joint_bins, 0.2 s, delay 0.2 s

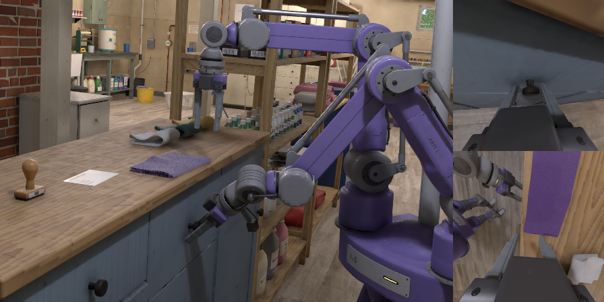R joints 22 2 86 2 85 -66, 397 -340 1131, 0 0 -100, 69 -72 0, 45. L joints -32 35 141 30 50 -17, 457 -246 872, 27 -67 -69, -65 -66 38, 47. Torso joints 323. Camera 1070 1073 1381, -45 -87 -20, -89 45 8

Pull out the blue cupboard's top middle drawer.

128 128 128 128 128 128 143 128 128 128 128 128 128 102 128
